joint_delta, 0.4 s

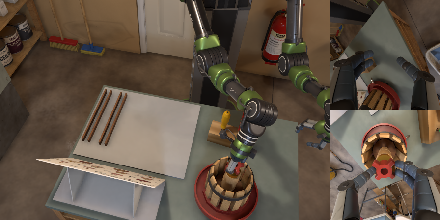R joints -16 53 60 -31 -88 -130, 766 -80 260, 0 1 -100, -77 63 1, 40, tips 0 -28 145, 12 29 147, -12 29 146. L joints 6 29 86 -5 -103 -153, 589 253 145, -37 -27 -89, 73 50 -46, 52, tips 0 35 146, 12 -34 146, -12 -34 147. Torso joints 698. Base. Camera 1263 -337 1233, -60 2 -80, 3 100 0

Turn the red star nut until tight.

R500499501499500500512t500493501i500506500m500505500 L500500501500500500501t500501500i500500500m500500500 B500500500
